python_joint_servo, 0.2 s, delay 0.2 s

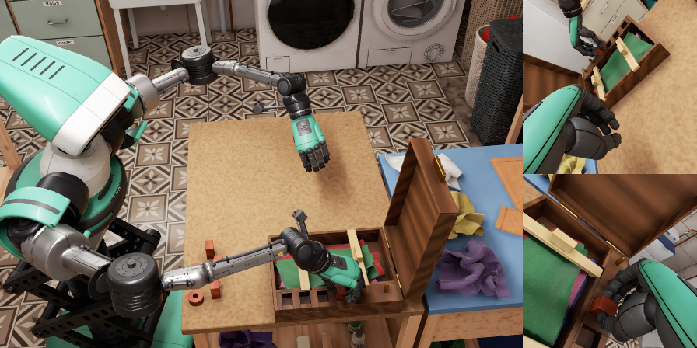R joints 112 28 -106 66 85 -49 29, 721 -125 80, 2 -1 -100, 97 25 1, 17, tips 14 31 124, 21 63 125, 4 63 125, -13 57 122, -28 59 109. L joints 103 58 -81 89 110 -61 -51, 608 213 142, 25 2 -97, -29 96 -6, 4, tips 15 -38 125, 21 -56 125, 4 -56 125, -12 -57 121, -27 -59 109. Torso joints 177. Base. Camera 716 -871 1171, -16 70 -70, 98 18 -4
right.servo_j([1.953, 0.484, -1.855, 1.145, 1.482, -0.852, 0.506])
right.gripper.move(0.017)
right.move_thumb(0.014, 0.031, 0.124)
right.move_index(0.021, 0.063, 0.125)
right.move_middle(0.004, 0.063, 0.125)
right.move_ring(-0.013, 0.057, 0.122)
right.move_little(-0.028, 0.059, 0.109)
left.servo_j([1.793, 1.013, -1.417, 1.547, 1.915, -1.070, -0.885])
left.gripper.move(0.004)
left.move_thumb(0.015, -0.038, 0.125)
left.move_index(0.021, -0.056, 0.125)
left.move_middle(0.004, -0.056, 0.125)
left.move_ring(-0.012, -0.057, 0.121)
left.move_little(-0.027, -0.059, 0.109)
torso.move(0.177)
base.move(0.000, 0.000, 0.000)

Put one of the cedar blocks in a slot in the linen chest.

right.servo_j([1.954, 0.486, -1.855, 1.149, 1.481, -0.853, 0.508])
right.gripper.move(0.020)
right.move_thumb(0.014, 0.029, 0.124)
right.move_index(0.021, 0.064, 0.126)
right.move_middle(0.003, 0.065, 0.126)
right.move_ring(-0.013, 0.059, 0.122)
left.servo_j([1.793, 1.013, -1.417, 1.546, 1.915, -1.071, -0.885])
left.move_thumb(0.015, -0.037, 0.125)
left.move_index(0.021, -0.057, 0.125)
left.move_middle(0.004, -0.057, 0.125)
left.move_ring(-0.012, -0.057, 0.122)
left.move_little(-0.027, -0.060, 0.109)
